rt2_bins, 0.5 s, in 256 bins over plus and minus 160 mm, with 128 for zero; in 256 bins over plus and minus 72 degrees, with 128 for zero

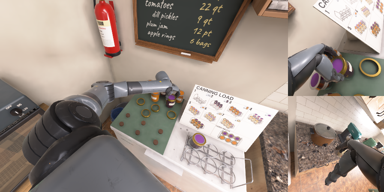R 429 -499 443, 2 -1 -100, 82 -57 2, 96, tips 17 -13 122, 29 106 123, 6 107 125, -18 107 121. L 658 241 116, -2 1 -100, -88 48 2, 64, tips 17 -6 123, 27 -87 125, 6 -87 124, -14 -43 56. Base. Camera 110 51 740, 51 43 -75, 65 -76 0

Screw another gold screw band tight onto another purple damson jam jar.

0 128 128 128 128 128 128 0 128 128 128 128 128 128 128 128 128 128 128 128 129 126 129 128 127 208 123 128 128 128 128 128 128 128 128 128 128 128 128 128 128 128
